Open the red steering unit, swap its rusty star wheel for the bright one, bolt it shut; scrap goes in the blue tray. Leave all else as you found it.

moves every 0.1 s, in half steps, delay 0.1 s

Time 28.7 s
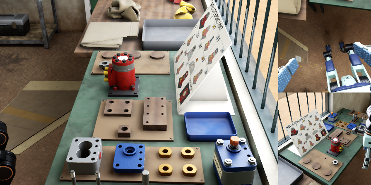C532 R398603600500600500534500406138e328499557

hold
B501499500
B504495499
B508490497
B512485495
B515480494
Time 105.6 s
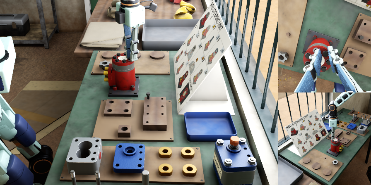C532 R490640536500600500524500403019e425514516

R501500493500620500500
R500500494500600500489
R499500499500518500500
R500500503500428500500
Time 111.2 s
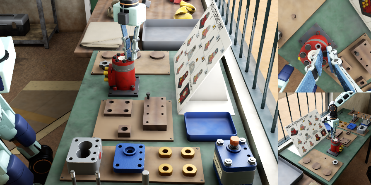C532 R489640537500600499596500473014e427514508

R496500502501430501500
R499500501500476500500
hold
hold
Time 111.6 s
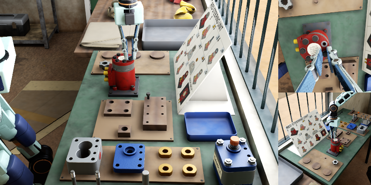C532 R489640537500600499599500515014e427514506

R501500501501550501510
R504500501501600501505
R506500500500616500500
R507500496499618499500
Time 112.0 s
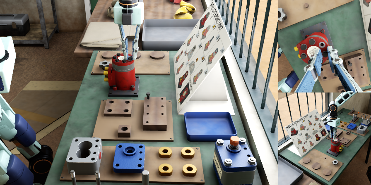C532 R489640538499600500594501467019e426514510

R505498494500616500500
R504498496500616500500
R503500494500618500500
R501502493500618500500
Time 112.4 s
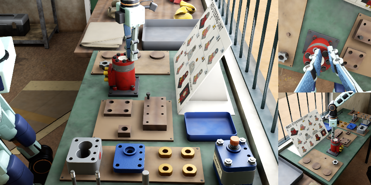C532 R490640536500600500523500403019e425514516

R500500494500618500500
R498500496500602500490
R500500500500520500500
R501500501500430500500
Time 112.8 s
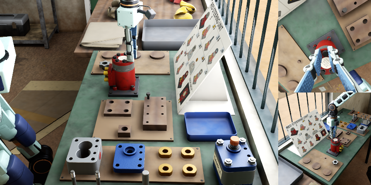C532 R490640535500600500465500406015e423514520

R503500506500386500500
R502500507500380500500
R499500507500382500500
R497500506501382499490
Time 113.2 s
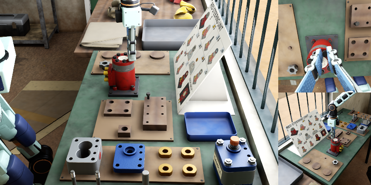C532 R490640536499600500539500408013e425514514

R495500506501380499500
R494500503500380500500
R493500502501384501500
R493500502501388501500
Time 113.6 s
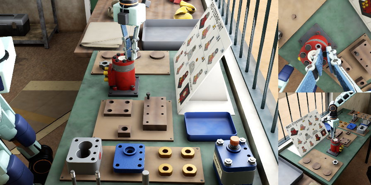C532 R489640537500600500596500472012e426514508

R494500500500430500500
R499500499500484500510
R503500500499546501507
R506500500500594500500
